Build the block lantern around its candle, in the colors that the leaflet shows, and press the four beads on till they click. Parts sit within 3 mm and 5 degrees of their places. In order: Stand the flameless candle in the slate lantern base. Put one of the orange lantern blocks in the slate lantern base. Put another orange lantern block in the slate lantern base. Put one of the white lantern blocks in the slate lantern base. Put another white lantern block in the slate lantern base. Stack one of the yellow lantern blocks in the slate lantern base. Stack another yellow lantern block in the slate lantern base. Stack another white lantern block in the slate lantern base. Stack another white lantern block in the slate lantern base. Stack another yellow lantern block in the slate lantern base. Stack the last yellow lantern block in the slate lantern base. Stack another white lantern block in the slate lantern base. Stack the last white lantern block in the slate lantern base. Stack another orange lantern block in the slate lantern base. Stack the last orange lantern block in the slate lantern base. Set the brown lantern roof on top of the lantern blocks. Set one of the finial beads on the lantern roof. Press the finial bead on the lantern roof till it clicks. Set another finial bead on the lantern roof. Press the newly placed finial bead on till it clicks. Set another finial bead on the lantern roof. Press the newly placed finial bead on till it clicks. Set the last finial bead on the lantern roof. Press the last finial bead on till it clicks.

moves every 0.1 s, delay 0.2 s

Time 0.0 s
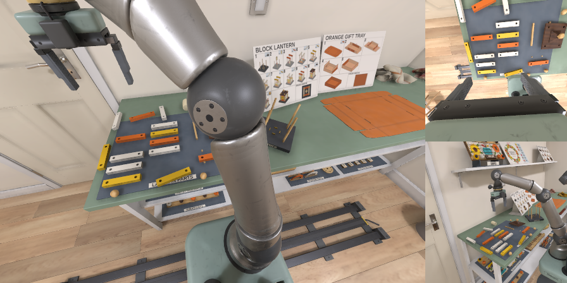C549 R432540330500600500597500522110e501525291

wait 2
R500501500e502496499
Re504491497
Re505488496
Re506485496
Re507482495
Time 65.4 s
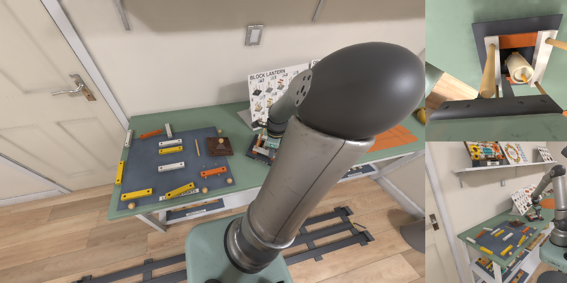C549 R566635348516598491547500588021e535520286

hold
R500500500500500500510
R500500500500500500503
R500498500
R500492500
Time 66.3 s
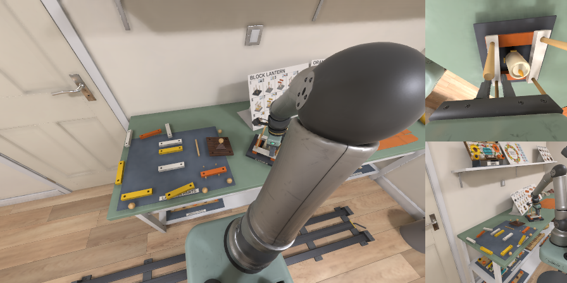C549 R566627348516598492548500588024e533519281

R496444499
R478461493499497501500
R457483487499493502513
R445499483499492503500e484500473
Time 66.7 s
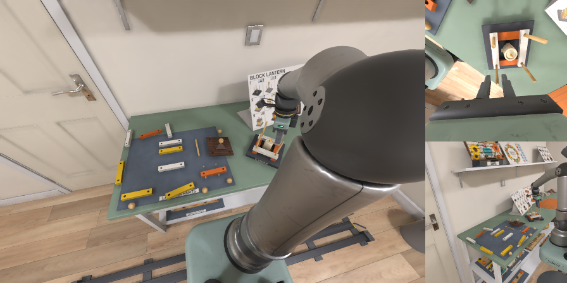C549 R562606347516598492546500589024e528518270

R443507482500492503500
R442510482500492503500
R441510482499492503500
R441510482499492503500
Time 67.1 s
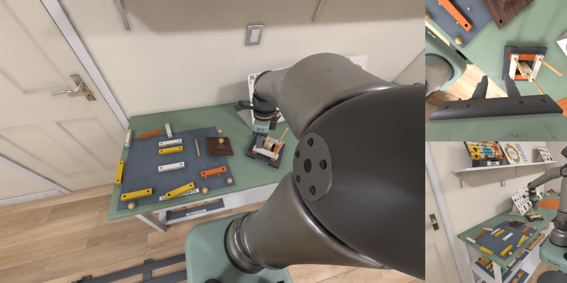C549 R537607339513599494534501594037e523518258

R441511482500491503500
R441511482500491503500
R441510482500492503500
R440510482500492503500
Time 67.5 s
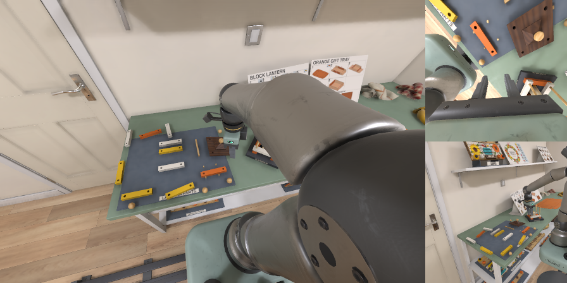C549 R511612331511599495521503598037e522519252

R440511482500491503500
R441511483500491503500
R441510483500492504500
R440510482500492504500
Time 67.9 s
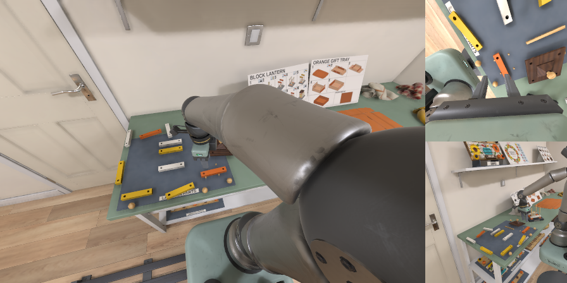C549 R485616323508600497508503600037e522518255

R440510482500492503500
R440510482501491503500
R440511482501491503500
R440511482500492503500
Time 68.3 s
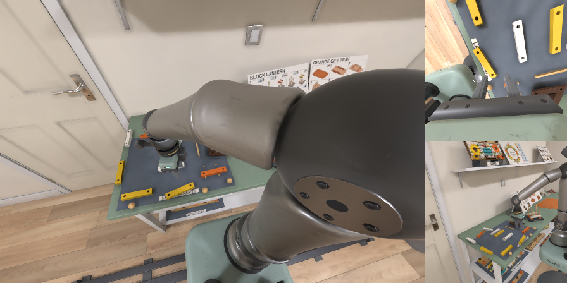C549 R458620315505600498495502600037e520518269

R440511483500492503500e477513554
R442513483501491503500
R448516485501492503500
R466519490
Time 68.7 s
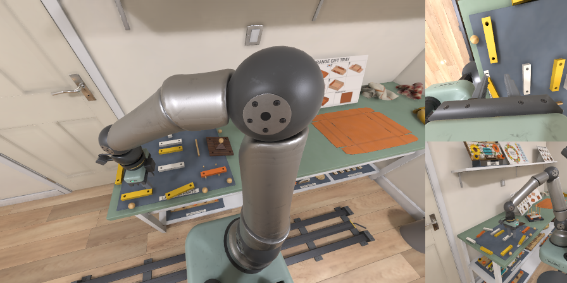C549 R433625307502600500482501598037e510523291

R485520496500499501500
R495513499
hold
R500500501500500501500
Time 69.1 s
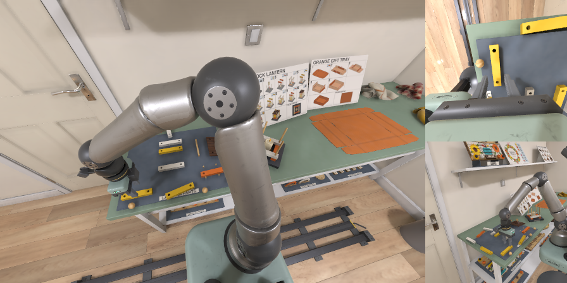C549 R423632304501600500478500598037e501528299

hold
R500500500
hold
R500501500
R500506500
R500511500
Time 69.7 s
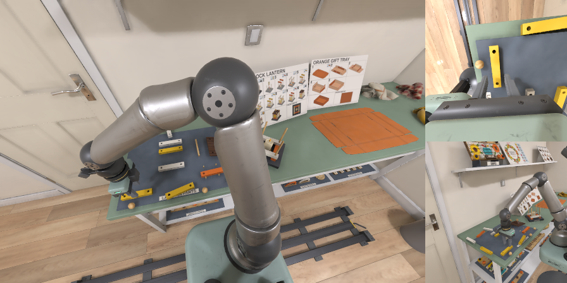C549 R423632304500600500478500598037e501528299

R500516500
R500520500
R500519500500499500500
R500513500
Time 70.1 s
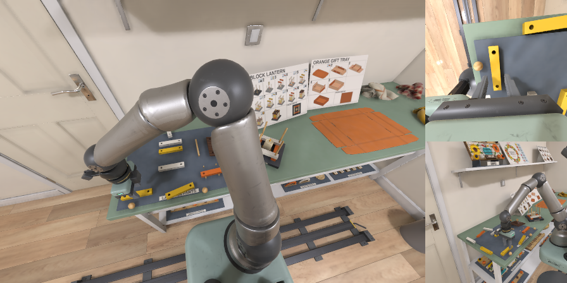C549 R423638304500600500478500598037e498530302

R500506500
hold
R500500500
R500500500500500500463
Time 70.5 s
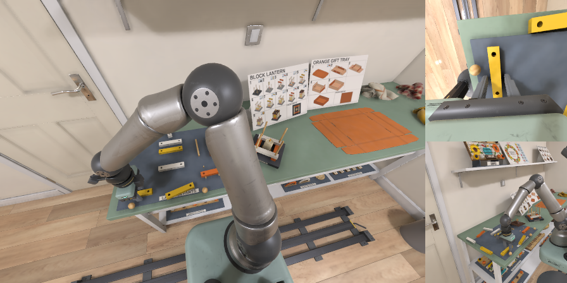C549 R423643304500600500477500597037e497531303

hold
hold
hold
hold
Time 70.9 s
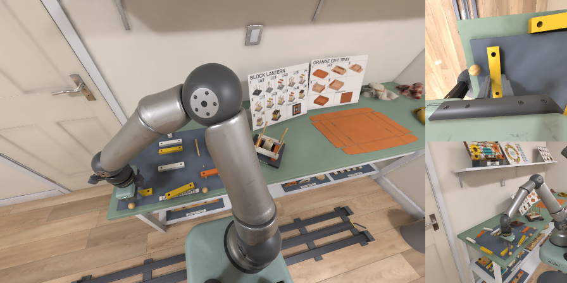C549 R423643304500600500477500597021e497531303

hold
R500490500
R503480501500502500500
R519474507500509500500
R537473515500516500500
R550478518500521500500
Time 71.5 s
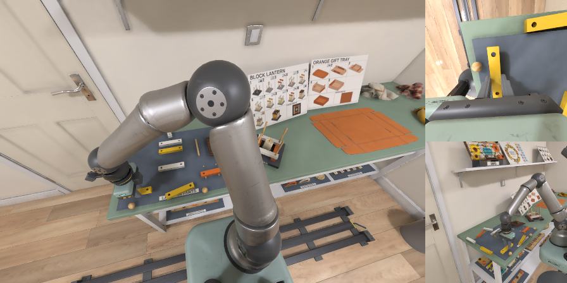C549 R427635306500600500483500599021e503527298

R555484520500525499500
R557486522500526499500
R558486522500525499500
R558486522500525500500
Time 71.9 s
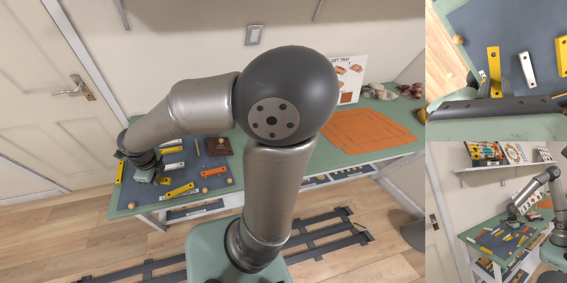C549 R450627315500600500519500598021e518519279

R557486521500525500500
R557486521500522499500
R557486522500520499500
R558486521500520499500
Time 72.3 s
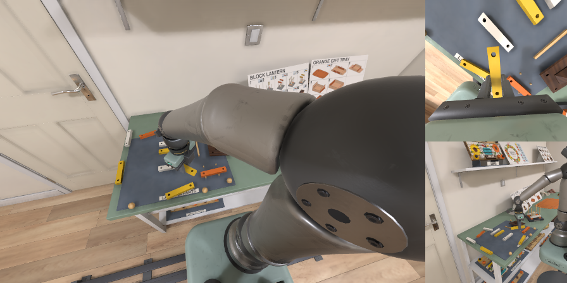C549 R476621324499600501553500585021e522518259

R558486520500521499500
R558486521500522499500
R559486521500523499500
R559486520500525499500e496499505
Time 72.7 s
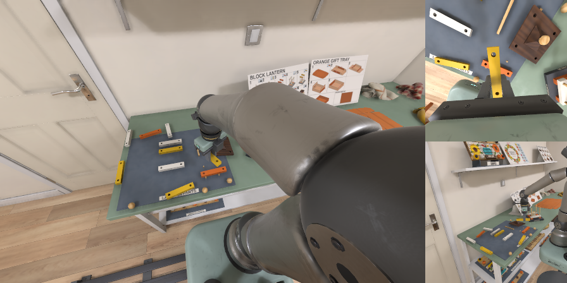C549 R501614333499600501578500563021e522519253

R559486519500527499500
R556487517500529499500
R554487515500529499500
R554488514500526500500
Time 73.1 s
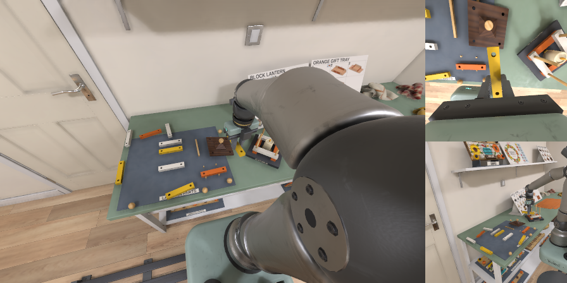C549 R527608341500600501597500526021e522518256

R555488513500524500500
R557489513500524499500
R558491514500524499500
R555495515500525500500
